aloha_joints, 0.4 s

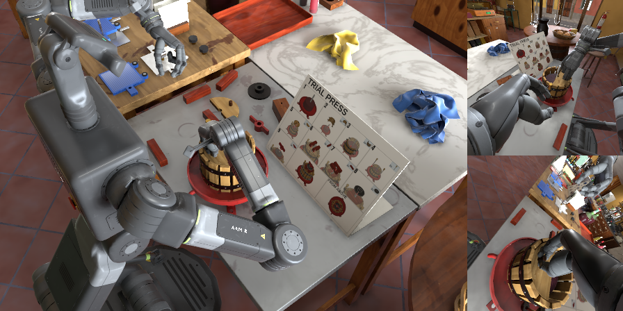R joints 53 34 -60 131 63 -75 -1, 306 -3 183, 11 3 -99, 12 99 4, 4, tips 15 36 124, 24 54 126, 6 56 125, -10 43 56, -22 42 51. L joints 110 84 -108 112 141 -65 -14, 319 250 300, -47 -47 -75, -71 71 0, 21, tips 15 -29 124, 23 -65 125, 6 -65 125, -10 -40 66, -21 -39 60. Torso joints 340. Base. Camera -122 -719 1185, 36 51 -78, 81 -58 0
[1.924, 1.458, -1.888, 1.954, 2.468, -1.138, -0.241, 0.22, 0.015, -0.029, 0.124, 0.023, -0.065, 0.125, 0.006, -0.065, 0.125, -0.010, -0.040, 0.066, -0.021, -0.039, 0.060, 0.917, 0.590, -1.041, 2.294, 1.105, -1.309, -0.021, 0.04, 0.015, 0.036, 0.124, 0.024, 0.054, 0.126, 0.006, 0.056, 0.125, -0.010, 0.043, 0.056, -0.022, 0.042, 0.051, 0.340, 0.000, 0.000, 0.000]

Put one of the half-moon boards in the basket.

[1.924, 1.458, -1.888, 1.954, 2.468, -1.138, -0.241, 0.23, 0.015, -0.028, 0.124, 0.023, -0.065, 0.125, 0.006, -0.065, 0.125, -0.010, -0.040, 0.066, -0.021, -0.039, 0.060, 0.871, 0.603, -1.067, 2.282, 1.059, -1.270, -0.050, 0.00, 0.017, 0.050, 0.119, 0.022, 0.047, 0.123, 0.006, 0.047, 0.121, -0.010, 0.043, 0.056, -0.021, 0.041, 0.051, 0.340, 0.000, 0.000, 0.000]
